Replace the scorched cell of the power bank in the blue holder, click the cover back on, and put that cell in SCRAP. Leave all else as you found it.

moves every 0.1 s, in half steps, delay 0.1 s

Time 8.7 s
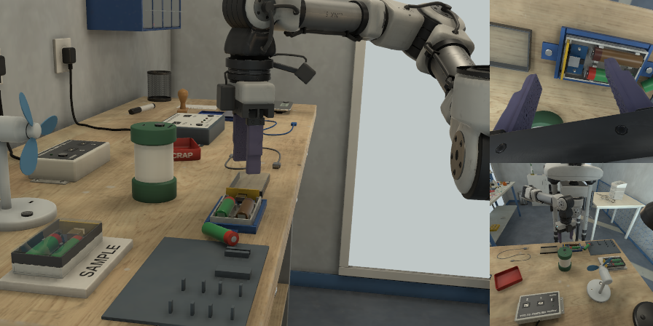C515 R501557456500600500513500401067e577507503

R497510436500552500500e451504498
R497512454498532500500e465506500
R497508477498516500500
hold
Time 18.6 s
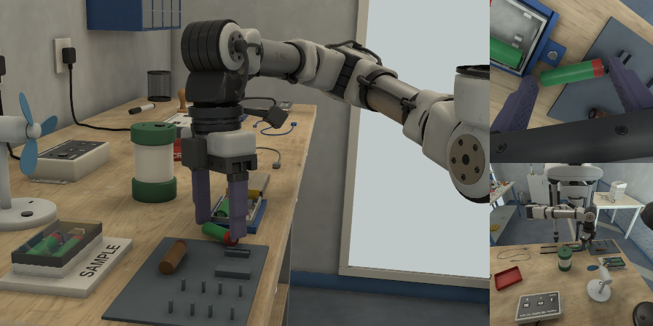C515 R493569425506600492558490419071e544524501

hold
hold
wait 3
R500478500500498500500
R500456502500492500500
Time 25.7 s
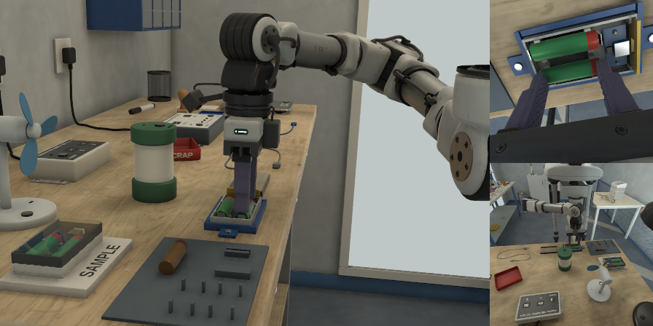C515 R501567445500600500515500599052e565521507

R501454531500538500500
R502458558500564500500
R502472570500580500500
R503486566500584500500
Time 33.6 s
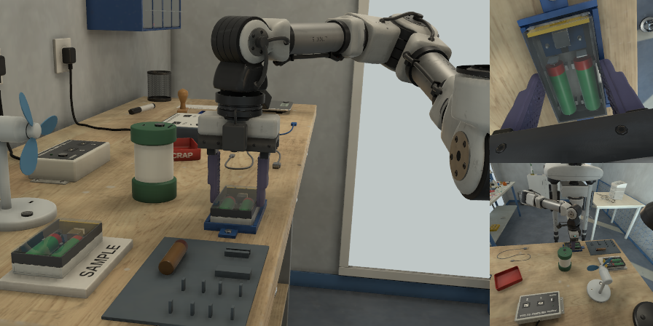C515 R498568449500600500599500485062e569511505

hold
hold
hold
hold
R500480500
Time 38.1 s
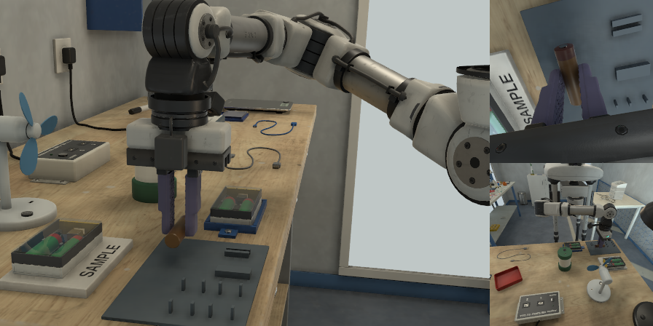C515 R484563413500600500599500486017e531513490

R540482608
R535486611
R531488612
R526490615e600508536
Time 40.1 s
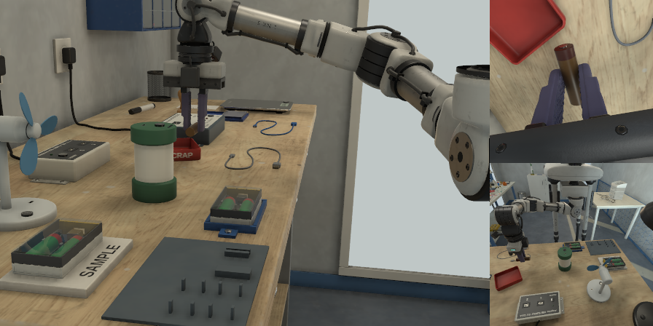C515 R474557524501600499599499486017e562519506

R442506581
R458508564504500501500
R475506545
R486504523
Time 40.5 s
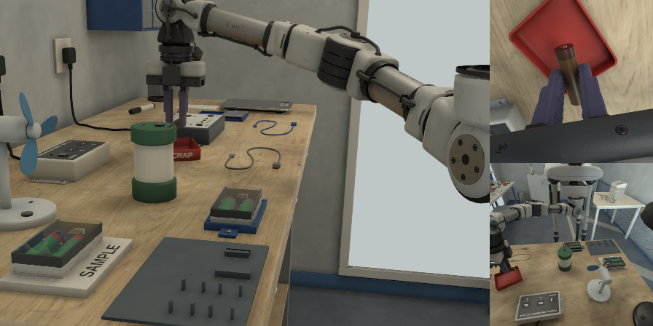C515 R464559539501600499599499486017e544519500

hold
hold
hold
R504518501
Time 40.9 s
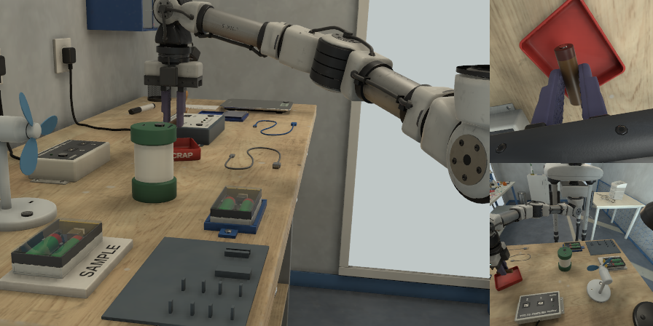C515 R463559541501600500599499486017e540520499

R506538501
R505552503
R502550500
R502538500
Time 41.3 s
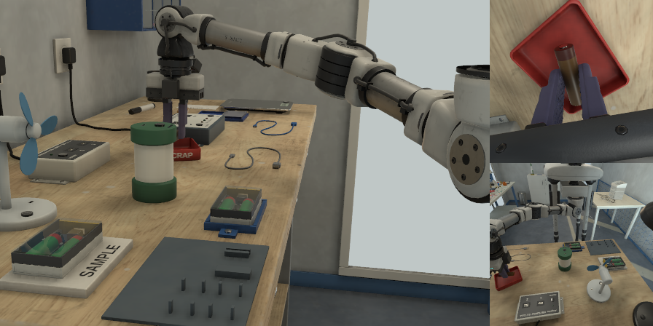C515 R464568541501600500599499486017e544524501

R500526500
R500512500
R500506500500500500515
R500502500500500500509
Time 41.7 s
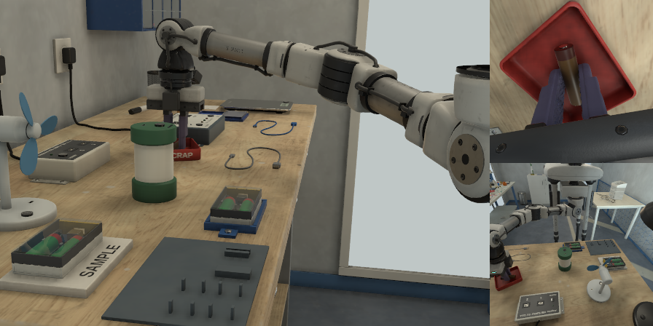C515 R464572541500600500599500486017e544526502

hold
hold
hold
hold
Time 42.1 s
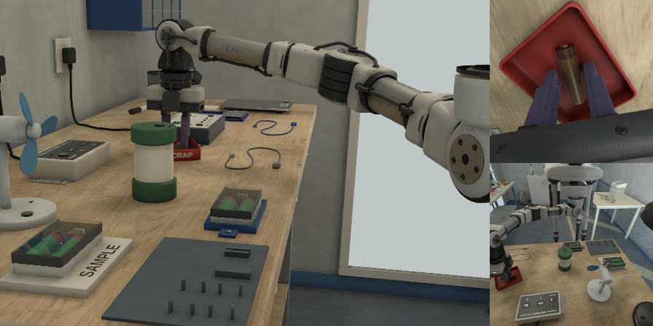C515 R464572541500600500599500486026e544526502

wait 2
R500478500
R500452500
R503424495
R509408490500500502540
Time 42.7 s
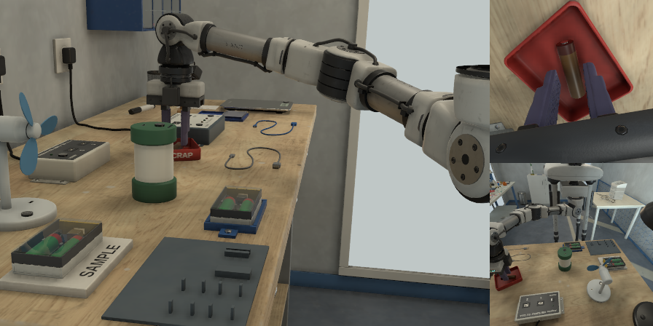C515 R464565541500600500599500486026e543522500

R517408481500500500540
R522418478500500500540
R522440478500500500540
R517462481500500500540
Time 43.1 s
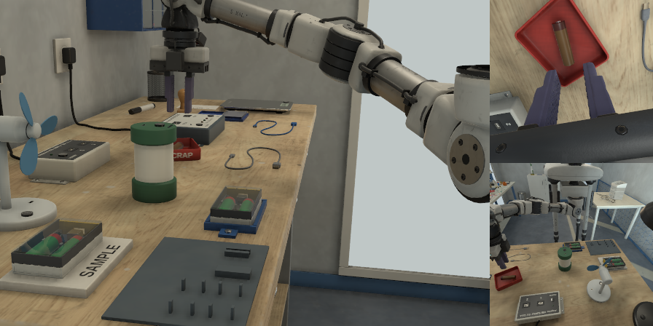C515 R468548538500600500599500486035e546513499

R511482490500500500528
hold
hold
hold
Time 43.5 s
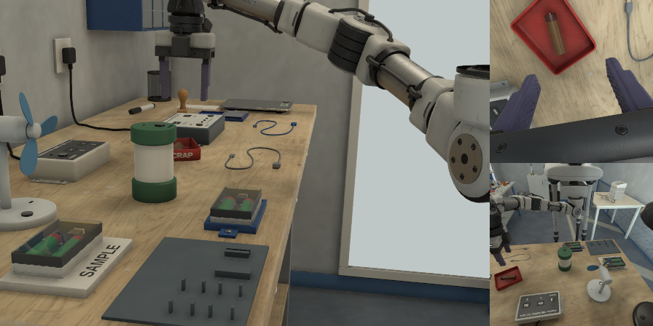C515 R469544536500600500599501486071e548512500

hold
hold
hold
hold
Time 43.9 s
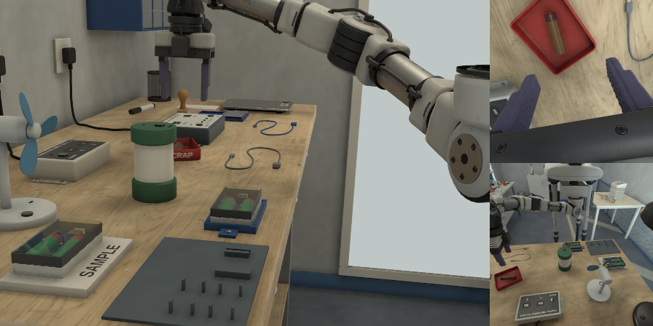C515 R469544536500600500599500486071e548512500

hold
hold
hold
hold
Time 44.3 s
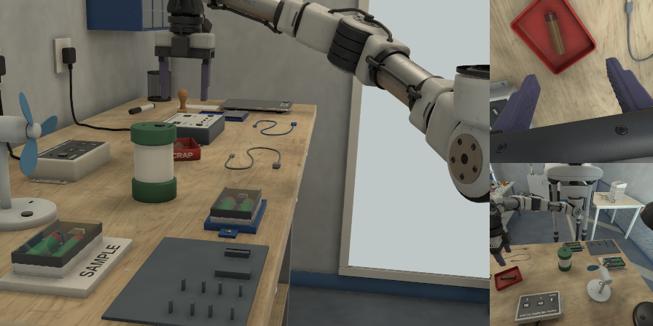C515 R469544536500600500599500486071e548512500

done
